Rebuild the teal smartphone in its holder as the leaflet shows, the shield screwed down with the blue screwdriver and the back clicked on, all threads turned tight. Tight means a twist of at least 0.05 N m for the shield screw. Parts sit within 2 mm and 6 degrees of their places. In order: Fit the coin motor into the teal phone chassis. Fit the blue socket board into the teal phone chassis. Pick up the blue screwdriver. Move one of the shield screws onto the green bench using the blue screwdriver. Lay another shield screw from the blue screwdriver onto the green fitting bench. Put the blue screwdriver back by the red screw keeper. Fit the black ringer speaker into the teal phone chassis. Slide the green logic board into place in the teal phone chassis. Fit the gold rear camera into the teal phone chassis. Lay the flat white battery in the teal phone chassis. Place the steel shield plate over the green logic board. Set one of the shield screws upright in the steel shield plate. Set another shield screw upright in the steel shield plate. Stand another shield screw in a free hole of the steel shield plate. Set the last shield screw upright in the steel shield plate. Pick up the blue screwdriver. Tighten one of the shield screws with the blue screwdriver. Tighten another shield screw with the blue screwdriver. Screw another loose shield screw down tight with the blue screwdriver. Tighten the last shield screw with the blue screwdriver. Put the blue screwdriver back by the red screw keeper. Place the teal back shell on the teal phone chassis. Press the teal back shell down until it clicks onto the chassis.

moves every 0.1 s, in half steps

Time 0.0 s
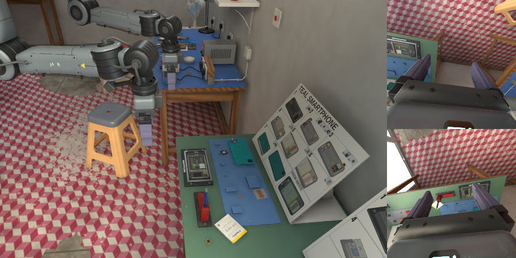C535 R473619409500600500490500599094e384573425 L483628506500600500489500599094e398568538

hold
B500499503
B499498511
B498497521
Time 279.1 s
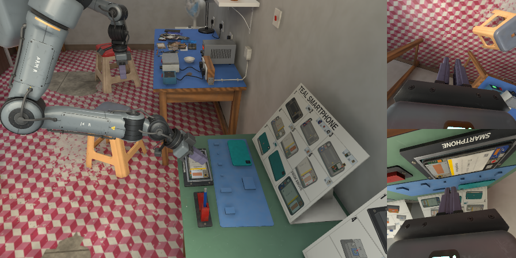C535 R516667436575566508490500599002e394602406 L420651566500600500469500595015e355554580

R496488499502500480500e485486482
Re496496495
hold
hold
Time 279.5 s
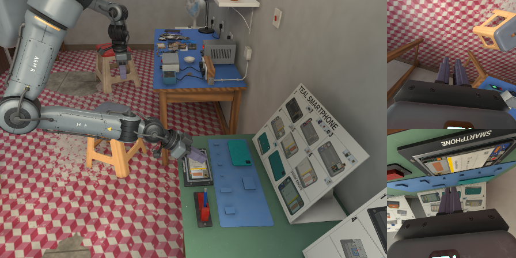C535 R516666436578562508490500599002e392601404 L420651566500600500469500595015e355554580

R499500498
hold
R500498500501500497500
R500496500502500487500e497494491
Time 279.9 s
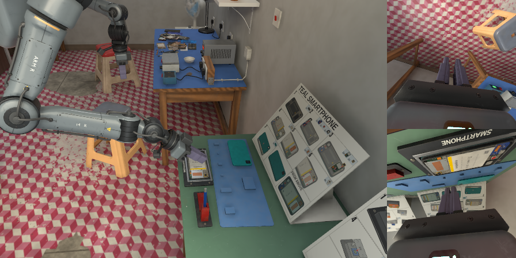C535 R516665435580560508490500599002e392600404 L420651566500600500469500595015e355554580

R498492501502500476500e498490482
R496490499503500472500e494492489
R498488501504500469500e496494493
R498488501504500469500e503496490
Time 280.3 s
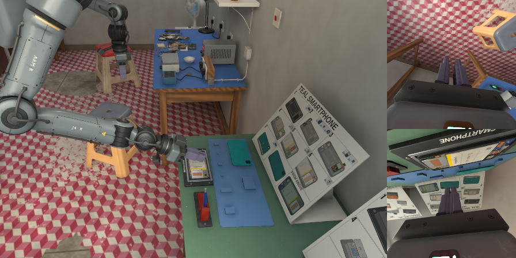C535 R515663436591541510490500599002e391599401 L420651566500600500469500595015e355554580

R497486499502500470500e501500497
R496488499503500472500
R494490502502500476500
R496494501502500487500
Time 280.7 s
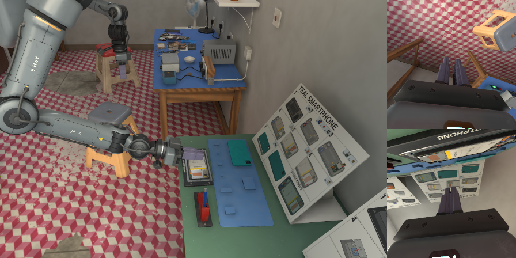C535 R514661436597523510490500599002e391599402 L420651566500600500469500595015e355554580

R500498500501500496500
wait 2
R500500500
hold
R500502500
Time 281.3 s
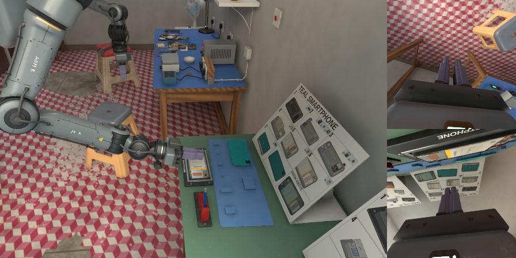C535 R514661435597522510490500599002e391599403 L420651566500600500469500595015e355554580

R502516499
R502532499
R500538500
R500538500
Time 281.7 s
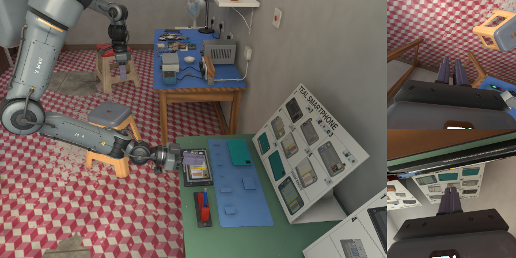C535 R514667435597522510489500599002e394601405 L420651566500600500469500595015e355554580

R500536500
R500532500
R500522500
R500512500
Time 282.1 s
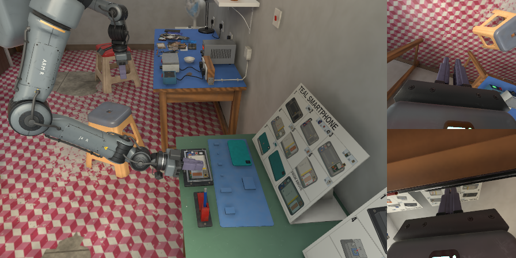C535 R514673435597521510489500599002e396604407 L420651566500600500469500595015e355554580

hold
hold
hold
R500504500
R500508500
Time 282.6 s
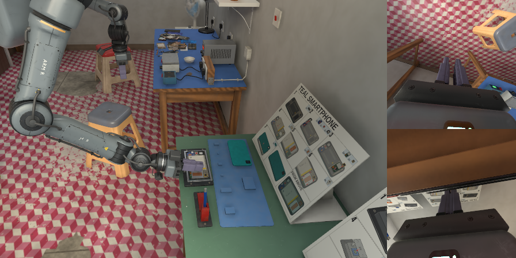C535 R514674435597522510490500599002e397604407 L420651566500600500469500595015e355554580

R500506500
hold
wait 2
R501502502
hold
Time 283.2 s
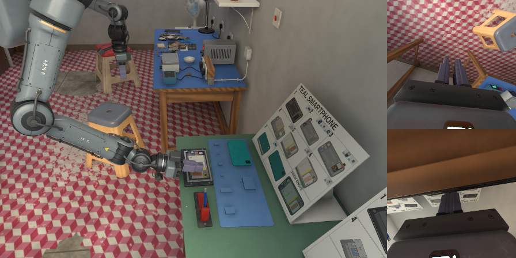C535 R514675436597522510490500599002e397604408 L420651566500600500469500595015e355554580

R500502500
hold
hold
hold
R500502500
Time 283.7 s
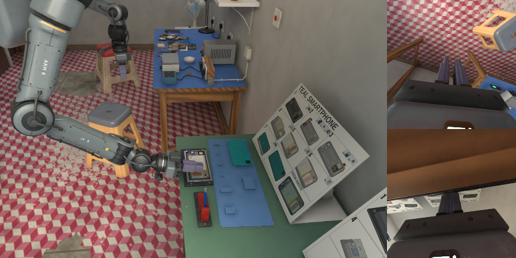C535 R514675435597522510490500599002e397604408 L420651566500600500469500595015e355554580

hold
hold
hold
hold
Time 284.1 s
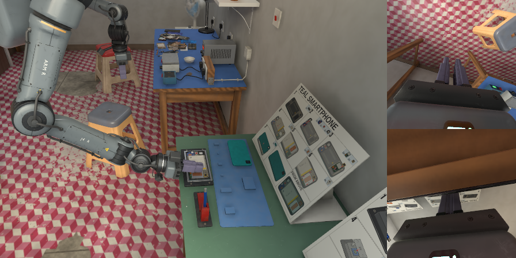C535 R514675435597522510490500599002e398605408 L420651566500600500469500595015e355554580

R499498498
R497498499
R496498499
R496498499
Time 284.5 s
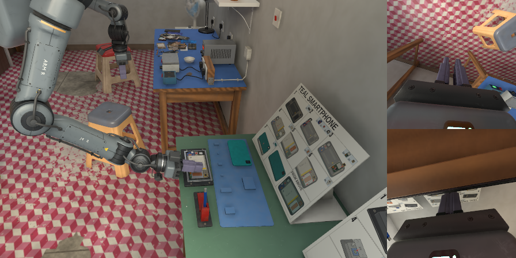C535 R514675435597522510489500599002e397604408 L420651566500600500469500595015e355554580

R496496499
hold
hold
hold
R500482500
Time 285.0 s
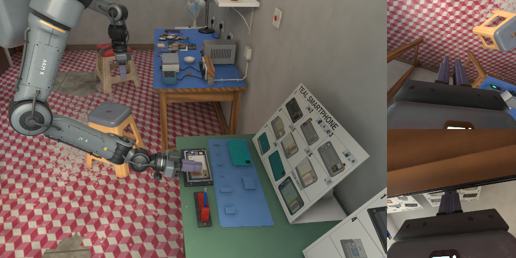C535 R513675435597522510490500599002e396604408 L420651566500600500469500595015e355554580

R500464500
R502468499499500509500
R507476502498500518500
R511484501498500524500
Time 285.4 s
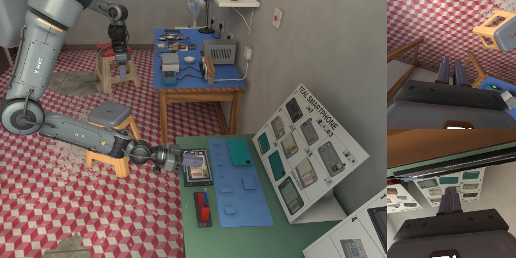C535 R514668435595528510490500599002e393601404 L420651566500600500469500595015e355554580

R513492502498500530500
R513498500496500533500
R513498502497498535500
R513500500497500535500
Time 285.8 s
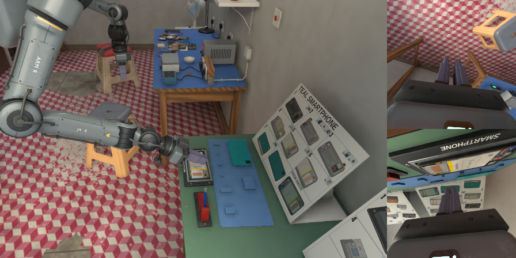C535 R517667436585551510489499599002e395600399 L420651566500600500469500595015e355554580

R515504499495500535500
R525512500495500535500
R539518495496500533500
R546524493497500535500
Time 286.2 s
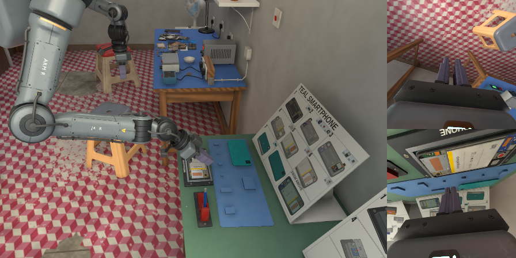C535 R522669435569572508490500599002e406602396 L420651566500600500469500595015e354554580

R546528493495500535500
R540526495495500529500
R530520496497500522500
R514512497498500513500
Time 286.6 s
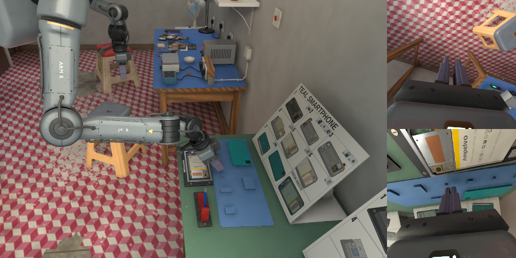C535 R531675434552585505490500599002e422606399 L420651566500600500469500595015e354554580

hold
R498500501501500502500
R500500500
hold
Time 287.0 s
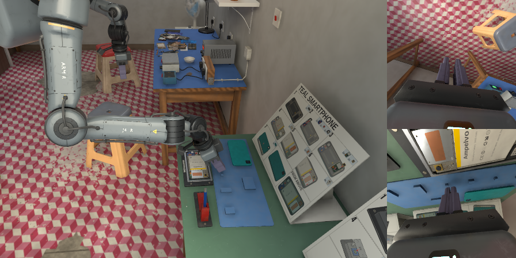C535 R532675434550587505490500599002e423607400 L420651566500600500469500595015e355554580

hold
R493492515499488503511
R484486535496474506500
R473492562491452511500
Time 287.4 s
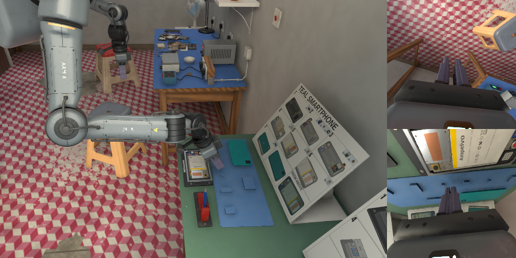C535 R530674437547588508480501598002e424607399 L420651566500600500469500595015e355554580

R460500588489432517500
R456500600489422518500
R453500603493418515500e568504521
R453502603498416511500
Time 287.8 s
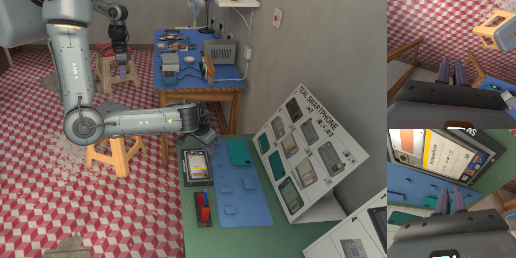C535 R521673458527593523430503572013e435608402 L420651566500600500469500595015e355554580

R450502602501416510500
R451500603507416508500
R451498603513416506500
R452498601520418502500e569488527
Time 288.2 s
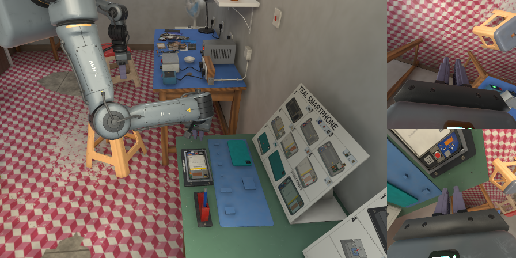C535 R510674481503593537401497516013e450607408 L420651566500600500469500595015e355554580

R455498598523424499500e574480519
R461502579518436498500e569478517
R473508556515452499500
R483520531511474501500
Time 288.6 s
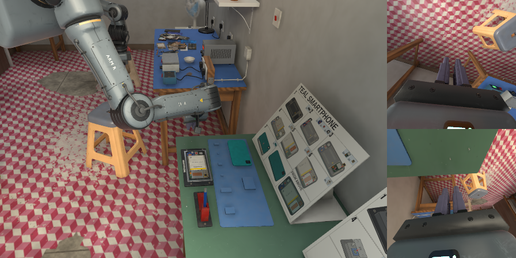C535 R502674498484587546405500468013e464603413 L420651566500600500469500595015e355554580

R492528513504492501500
R497520503
hold
hold
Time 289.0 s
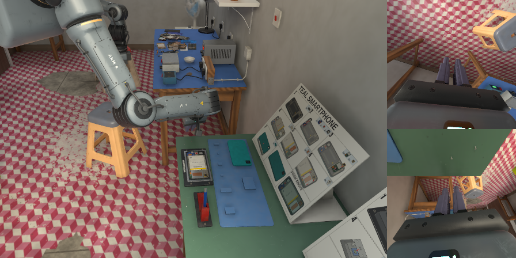C535 R501678500482586547407500464013e464604415 L420651566500600500469500595015e355554580

hold
hold
R502502482483498493497
R505506465466498486500
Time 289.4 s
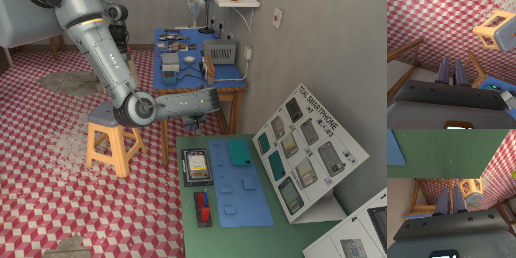C535 R502679497485591539407500463013e465603415 L420651566500600500469500595015e355554580

R507506453453500480500
R507506445446500478500
R507504453454500482500e531488523
R507502466466498486500e532486521
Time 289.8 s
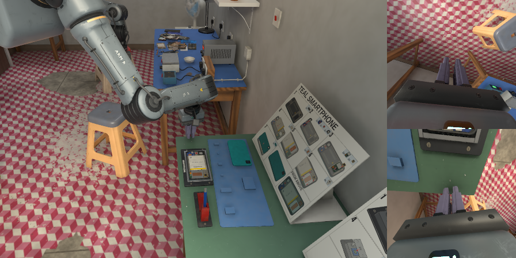C535 R503680487498600505407500463010e470601417 L420651566500600500469500595015e355554580

R506508479481498494500e518490511
R501514491e505498502
R499510496
hold
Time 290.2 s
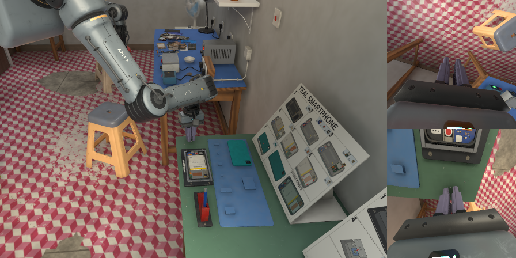C535 R503682484500600500407500463010e472600418 L420651566500600500469500595015e355554580

hold
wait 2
R500504500
R499506503
R498506501
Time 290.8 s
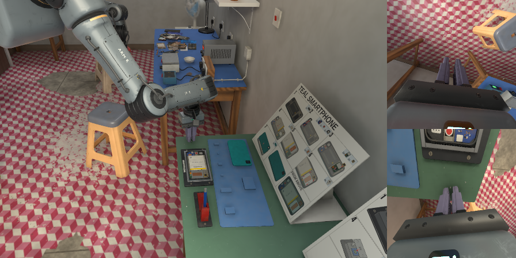C535 R503682485500600500407500463010e472600419 L420651566500600500469500595015e354554580

hold
hold
R500502500
R500502500500500500497
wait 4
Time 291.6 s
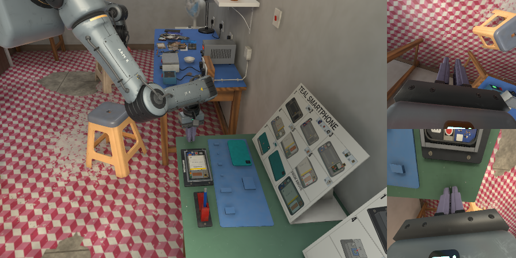C535 R503682485500600500407500463003e472600419 L420651566500600500469500595015e355554580

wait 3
R500502500500500500505
hold
R500502500500500500503
hold
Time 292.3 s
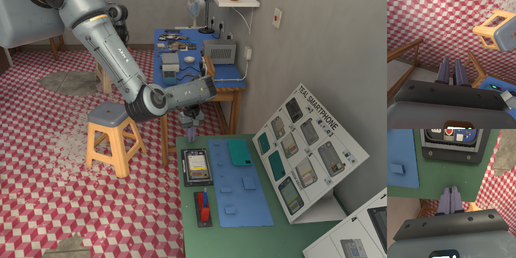C535 R503682485500600500407500463006e472600419 L420651566500600500469500595015e354554580

hold
hold
hold
hold
R498492501
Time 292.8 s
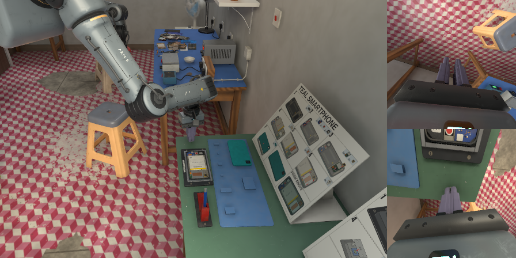C535 R503682485500600500407500463002e472600419 L420651566500600500469500595015e354554580

R497482503e512492498
R497482510e516488503
R496486514e513492508
R495494510
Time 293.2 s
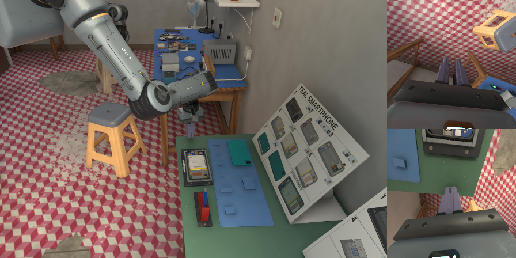C535 R503679487500600500407500463002e475599419 L420651566500600500469500595015e355554580

hold
R500500500
hold
hold
hold
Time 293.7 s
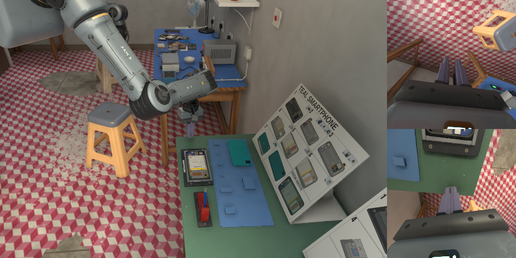C535 R502679487500600500407500463002e475599420 L420651566500600500469500595015e355554580

R501484491500504500500e513488487
R506470479501514497500e523476469
R517476450505542490500e509474434
R522492423507572485500
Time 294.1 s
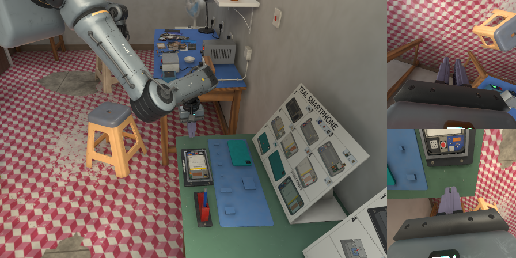C535 R505674479506600502401506486002e477595412 L420651566500600500469500595015e354554580

R521500406509584484500
R526500402513588481500
R530498401517588482500
R529500399519586483500
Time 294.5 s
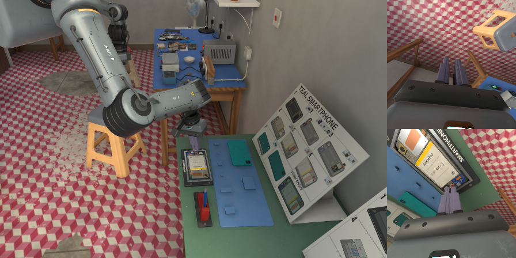C535 R511674457521598504416516551002e466590389 L420651566500600500469500595015e354554580

R527500400523586481500
R528498402526584483500
R526498404528578484500
R525500413528572484500
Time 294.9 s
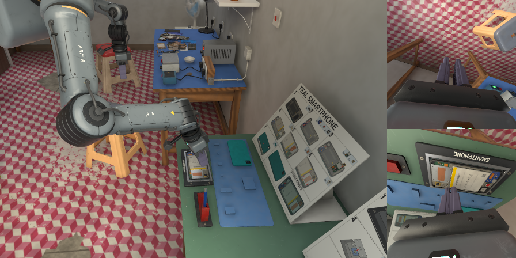C535 R517673436536593505465508593002e447586374 L420651566500600500469500595015e354554580

R517500433523556488500
R512500454516540490500
R507500477507520496500
R501502496502506499500
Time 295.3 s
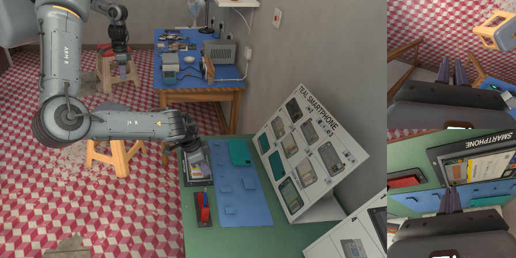C535 R519673427542591504490500599002e435586371 L420651566500600500469500595015e354554580

R501500502
hold
hold
R496490501502498480500
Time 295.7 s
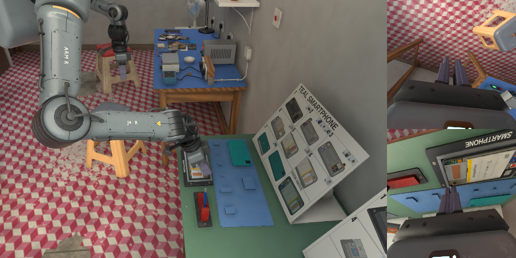C535 R519673427544590505490500599002e435586372 L420651566500600500469500595015e354554580

R494480502505498460500
R487478498505500454500e430492492
R490476497507500451500e420514515
R491482499505500452500
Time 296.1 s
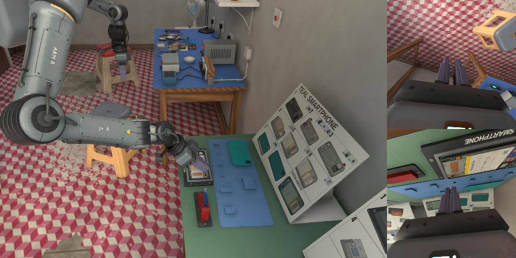C535 R517668427572569509489499599002e422584370 L420651566500600500469500595015e355554580

R494488496502500455500
R496494499503500459500
R496498501504500463500
R496502499505500465500
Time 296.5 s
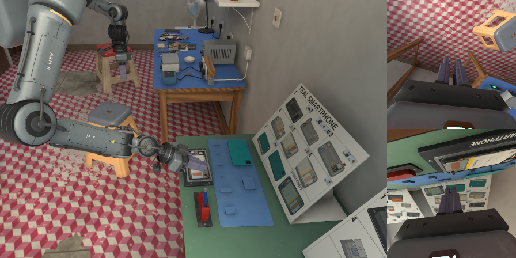C535 R516667427589545510489500599002e414589376 L420651566500600500469500595015e355554580

R496504499505500465500
R496502499504500467500
R494502502502500470500
R496502501502500480500
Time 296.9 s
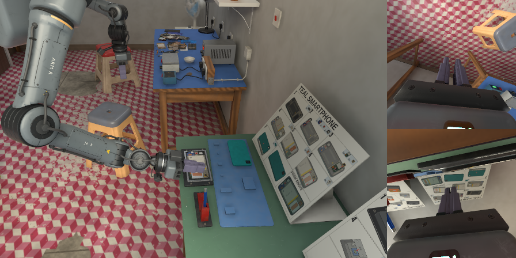C535 R515668427597522511489500599002e410596385 L420651566500600500469500595015e355554580

R498502501
R502510499
R502520499
R500524500
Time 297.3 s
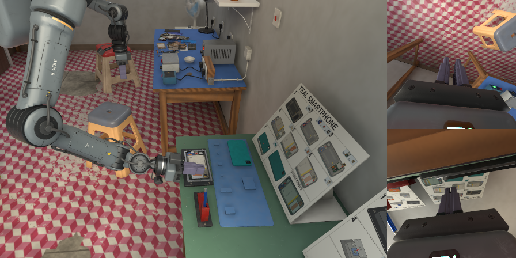C535 R515671427597521511489500599002e411598387 L420651566500600500469500595015e355554580

R500522500
R500516500
R500510500
hold
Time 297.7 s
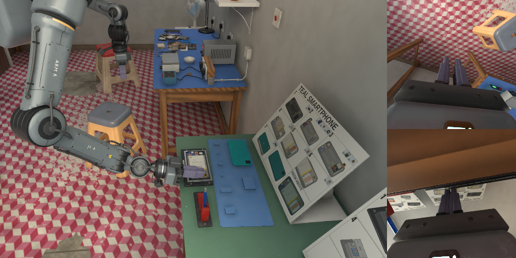C535 R515674427597521511489500599002e411600390 L420651566500600500469500595015e355554580

hold
hold
R500502500
R500506500
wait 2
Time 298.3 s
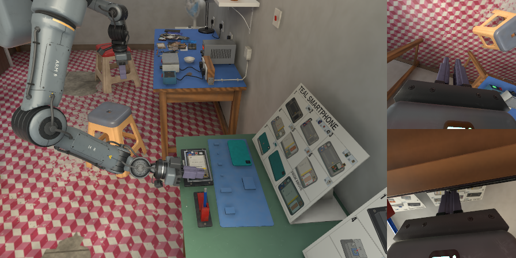C535 R515674427597521511489500599002e411600390 L420651566500600500469500595015e355554580

hold
R502500499
R502502499
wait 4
R498500501
hold
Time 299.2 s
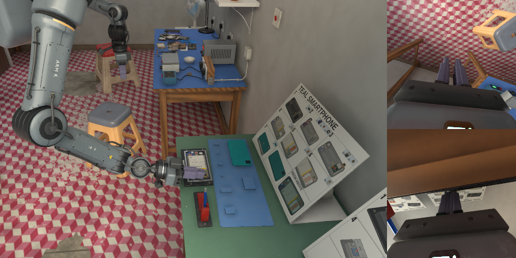C535 R515675427597521511489500599002e412600390 L420651566500600500469500595015e355554580

hold
hold
R500502500
hold
R501502502
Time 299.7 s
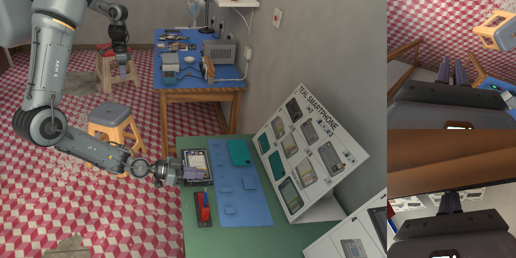C535 R515675427597521511489500599002e412600391 L420651566500600500469500595015e355554580

hold
R500502500
hold
R500502500
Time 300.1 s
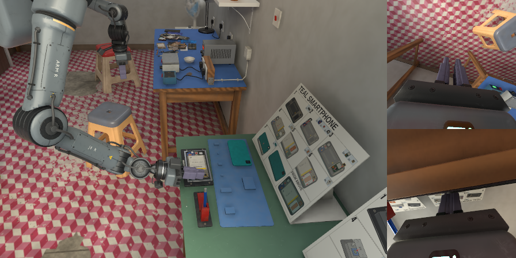C535 R515675427597521511489500599002e412601391 L420651566500600500469500595015e355554580

hold
hold
hold
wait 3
R497500499
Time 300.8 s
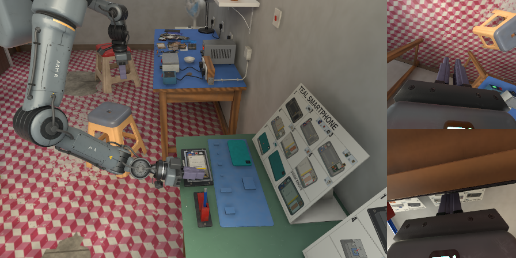C535 R515675427597521511489500599002e412601391 L420651566500600500469500595015e355554580

R496498499
R496498499
R496496499
hold
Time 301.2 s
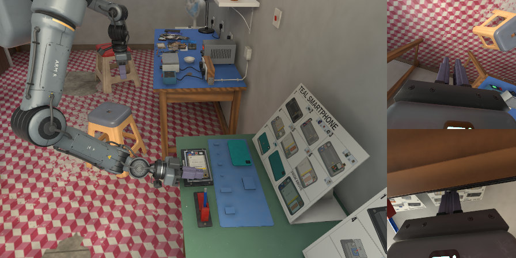C535 R514675427597521511489500599002e411600391 L420651566500600500469500595015e355554580

hold
hold
R500482500
R500464500501500502500
R504464499499500509500
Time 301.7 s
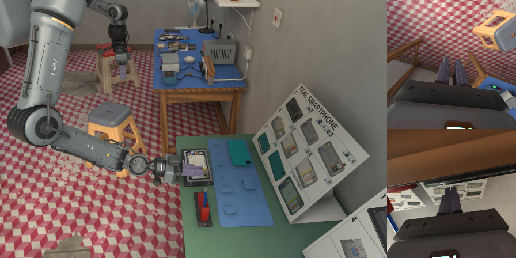C535 R514671427597522511489500599002e410598388 L420651566500600500469500595015e355554580

R508476499497500516500
R513484500498500524500
R513492502498500530500
R513496502497500535500
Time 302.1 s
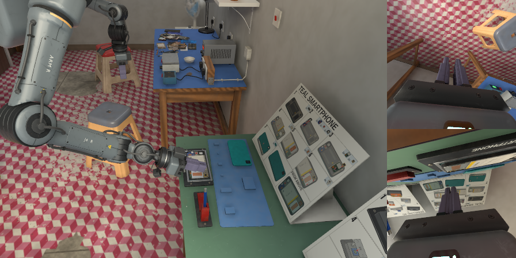C535 R516667427592539510489500599002e411592380 L420651566500600500469500595015e355554580

R513498502495500535500
R513500502497500535500
R515504499497500535500
R525510498495500535500
